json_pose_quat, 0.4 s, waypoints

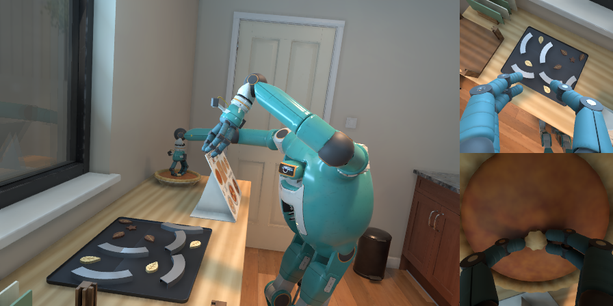R 486 -600 39, -2 -1 -100, -76 -65 2, 28, tips 0 -24 128, 12 21 131, -12 21 130. L 577 242 345, 54 2 -84, 1 -100 -1, 44, tips 0 31 146, 12 -30 146, -12 -30 146. Base. Camera 849 1132 496, -35 -92 -17, -94 34 10
{"right": {"position": [0.486, -0.600, 0.039], "rotation": [0.008, 0.909, -0.417, -0.008], "gripper": 0.028, "thumb": [0.000, -0.024, 0.128], "index": [0.012, 0.021, 0.131], "middle": [-0.012, 0.021, 0.130]}, "left": {"position": [0.577, 0.242, 0.345], "rotation": [0.007, -0.959, -0.005, -0.282], "gripper": 0.044, "thumb": [0.000, 0.031, 0.146], "index": [0.012, -0.030, 0.146], "middle": [-0.012, -0.030, 0.146]}, "base": [0.000, 0.000, 0.000]}

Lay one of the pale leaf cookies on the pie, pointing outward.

{"right": {"position": [0.493, -0.571, 0.189], "rotation": [0.019, 0.937, -0.343, 0.070], "gripper": 0.042, "thumb": [0.000, -0.030, 0.129], "index": [0.012, 0.029, 0.131], "middle": [-0.012, 0.029, 0.130]}, "left": {"index": [0.012, -0.030, 0.147], "middle": [-0.012, -0.030, 0.147]}}
